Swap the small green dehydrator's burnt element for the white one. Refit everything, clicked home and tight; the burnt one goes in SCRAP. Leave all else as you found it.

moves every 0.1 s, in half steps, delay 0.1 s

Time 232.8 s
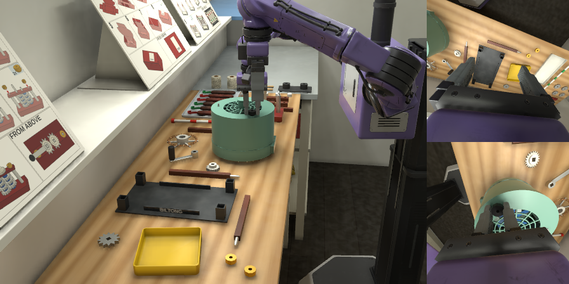C524 R527630600500600500401500488026e561572677 L524587522500600500493500400094e594567491

R501500496500372500500
R501500496500372500500
R501500496500374500500
R503500497498374499500
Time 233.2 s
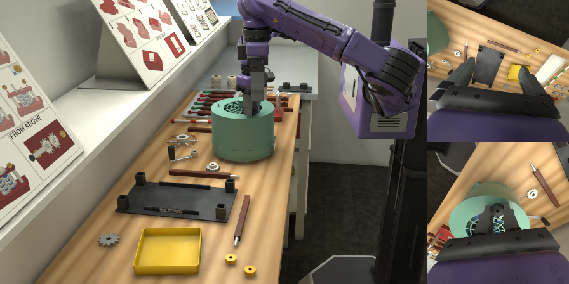C524 R526630600500600500443500418026e561571676 L523588522500600500493500400094e594567491

R503500499498374499500
R503500499500374500500
R503500499500398500500
R503500499498442499500
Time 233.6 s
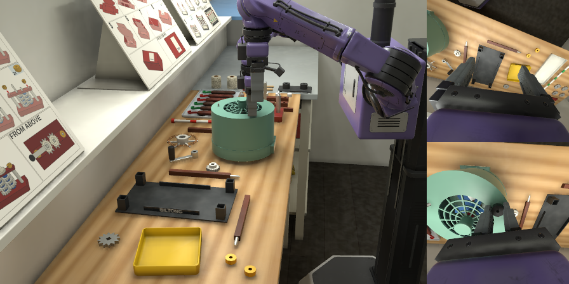C524 R526630600500600500522500402026e561571676 L523588522500600500493500400094e594567491

hold
hold
hold
R503500499500500500513
